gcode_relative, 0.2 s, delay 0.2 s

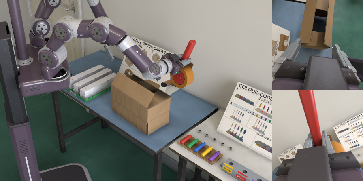R 634 -402 1270, 94 34 -8, 30 -90 -31, 26. L 471 66 1096, 20 -63 -75, -95 -31 0, 94. Base. Camera -119 -1647 2014, 32 78 -54, 93 -37 0

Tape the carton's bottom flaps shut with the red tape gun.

T1 G91 G1 X0.3 Y0.1 Z-19.5 A0.0 B0.0 C0.0 S0.0
T2 G91 G1 X0.3 Y-0.7 Z-20.2
